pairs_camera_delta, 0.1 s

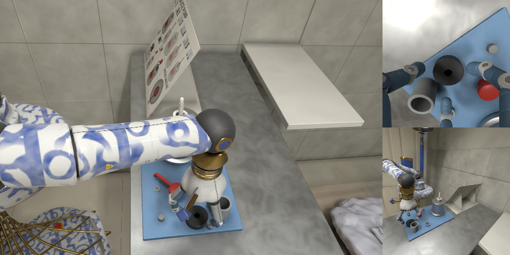R 18 187 641, -8 73 68, -55 -60 58, 65, tips 0 -41 146, 35 20 147, -35 20 147. Base. Camera 644, 9 -72 -69

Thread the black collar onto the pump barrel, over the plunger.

position x=-2 y=+11 z=+17 rotation rx=+1.3 ry=-0.2 rz=+0.4 grip=+1 thumb thumb_x=+0 thumb_y=+0 thumb_z=+0 index index_x=+0 index_y=+0 index_z=+0 middle middle_x=+0 middle_y=+0 middle_z=+0
